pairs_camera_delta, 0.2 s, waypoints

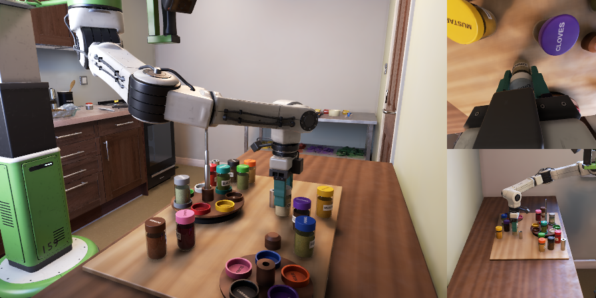R 160 132 805, 1 97 24, -49 22 -84, 41. Base. Camera 386, -1 -97 -24

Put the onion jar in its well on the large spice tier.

position x=-2 y=-31 z=-5 rotation rx=+0.0 ry=-0.5 rz=-0.1 grip=-10 | base forward=+0 left=+0 turn_left=+0.0
